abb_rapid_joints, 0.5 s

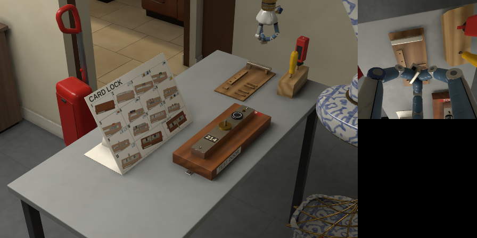R joints 1 28 -6 90 3 62 -150, 553 -46 196, 1 0 -100, -79 61 -1, 7, tips 0 -15 132, 9 5 132, -8 5 131. Torso joints 581. Base. Camera -377 1779 1151, 50 -66 -56, -79 -61 0
MoveAbsJ [1.2,27.6,-5.6,89.7,2.7,62.1,-149.7], vmax, fine, tool0;
g_MoveTo 6.9;
Set_thumb [0.0,-14.7,132.3];
Set_index [8.7,5.2,131.6];
Set_middle [-7.8,5.2,131.1];
Set_torso [581.4];
Set_base [0.0,0.0,0.0];

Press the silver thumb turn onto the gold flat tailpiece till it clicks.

MoveAbsJ [-13.0,23.1,-4.9,101.2,3.1,55.3,-119.0], vmax, fine, tool0;
g_MoveTo 0.0;
Set_thumb [0.0,-9.4,129.5];
Set_index [8.4,0.5,129.6];
Set_middle [-7.5,-0.3,129.0];
